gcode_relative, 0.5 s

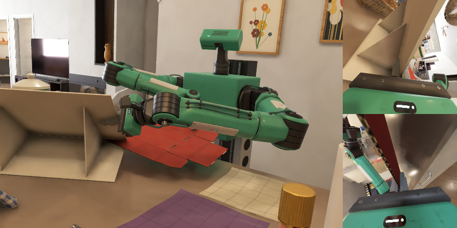R 397 138 1014, 63 65 -41, -38 -20 -90, 3. L 767 103 1087, 31 -90 -30, -46 -42 78, 3. Base. Camera 1220 814 1286, -70 -68 -20, -70 71 6

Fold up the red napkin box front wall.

T1 G91 G1 X0.0 Y0.0 Z0.0 A0.0 B0.0 C0.0 S0.3
T2 G91 G1 X1.9 Y-0.7 Z0.1 A-0.1 B-0.1 C-0.4 S0.0
